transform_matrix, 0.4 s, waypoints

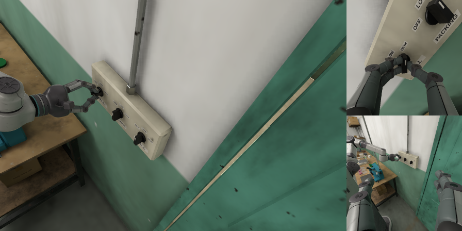R 487 -115 1494, 4 97 -25, 100 -3 3, 126, tips 0 -75 146, 12 74 147, -12 74 147. L 440 590 1277, 76 60 -24, 13 -50 -85, 5, tips 0 12 146, 12 -10 145, -12 -10 145. Camera 521 85 1798, 26 62 -74, 96 -11 24
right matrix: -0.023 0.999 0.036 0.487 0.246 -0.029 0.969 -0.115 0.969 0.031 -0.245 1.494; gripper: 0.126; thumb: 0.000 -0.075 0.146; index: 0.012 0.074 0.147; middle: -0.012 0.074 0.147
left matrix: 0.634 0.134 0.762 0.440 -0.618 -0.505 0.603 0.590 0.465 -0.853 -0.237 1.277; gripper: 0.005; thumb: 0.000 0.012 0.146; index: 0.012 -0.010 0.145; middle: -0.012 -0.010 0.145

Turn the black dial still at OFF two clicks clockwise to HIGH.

right matrix: -0.024 0.999 0.036 0.487 0.245 -0.029 0.969 -0.116 0.969 0.032 -0.244 1.494
left matrix: 0.633 0.133 0.763 0.422 -0.615 -0.512 0.599 0.574 0.470 -0.849 -0.242 1.277; gripper: 0.011; thumb: 0.000 0.015 0.146; index: 0.012 -0.014 0.145; middle: -0.012 -0.013 0.145
